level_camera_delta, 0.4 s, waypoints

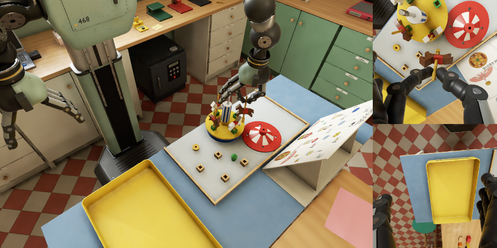R -338 415 355, 0 100 0, 78 0 62, 126, tips 0 -75 145, 23 74 147, 0 74 147, -23 74 147. L 195 544 579, -2 100 2, 99 3 -14, 1, tips 0 10 145, 23 -86 141, 0 -9 147, -23 -86 141. Base. Camera 811, -1 76 65, 100 2 0

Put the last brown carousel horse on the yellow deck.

R500500501t500500500i500500500m500500500r500500500 L517513581501565504499t500495498i500500500m500508497r500500500 B500500500
